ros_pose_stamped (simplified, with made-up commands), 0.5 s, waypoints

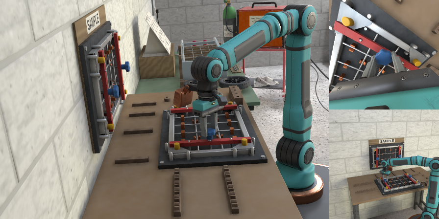R 430 407 90, 1 1 -100, 65 76 1, 40. Camera 380 1728 663, 14 -93 -34, -99 -12 -8
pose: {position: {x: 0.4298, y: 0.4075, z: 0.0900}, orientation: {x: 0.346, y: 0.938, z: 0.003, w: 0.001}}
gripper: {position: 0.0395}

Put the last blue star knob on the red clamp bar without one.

pose: {position: {x: 0.4287, y: 0.4068, z: 0.0865}, orientation: {x: 0.812, y: 0.584, z: 0.001, w: 0.003}}
gripper: {position: 0.0296}
